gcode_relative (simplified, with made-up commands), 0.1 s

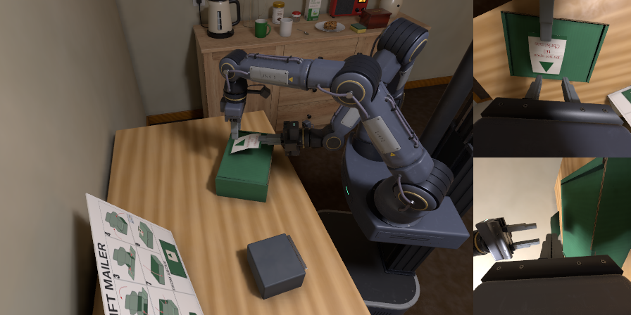R 485 9 142, 98 -5 -17, -17 1 -99, 0. L 570 23 183, 0 0 -100, 5 100 0, 40. Base. Camera 473 760 758, 9 -73 -68, -99 -12 -1

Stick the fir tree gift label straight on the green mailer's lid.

T1 G91 G1 X0.0 Y-0.4 Z0.0 A0.0 B0.0 C0.0 S0.0
T2 G91 G1 X0.2 Y-2.7 Z-0.6
